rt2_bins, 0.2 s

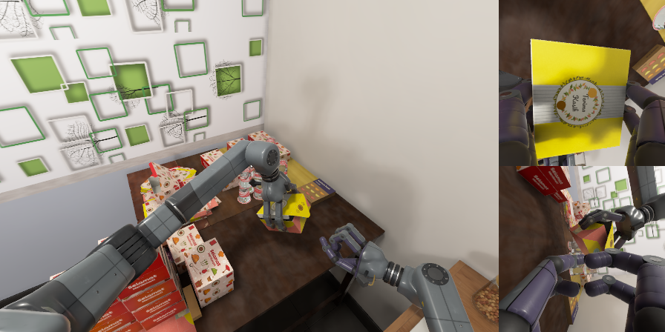R 621 -99 190, 42 89 -15, 23 5 97, 0, tips 0 0 176, 22 14 130, -22 13 130, -22 -13 130. L 704 45 198, 10 -31 -95, 97 -19 17, 112, tips 22 68 177, 22 -63 177, -22 -64 177, -22 67 176. Camera 135 23 821, 77 21 -60, 26 -97 0

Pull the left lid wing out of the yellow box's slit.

0 133 131 117 137 162 123 255 128 128 128 128 128 128 128 128 128 128 128 128 130 132 116 145 111 74 91 128 128 128 128 128 128 128 128 128 128 128 128
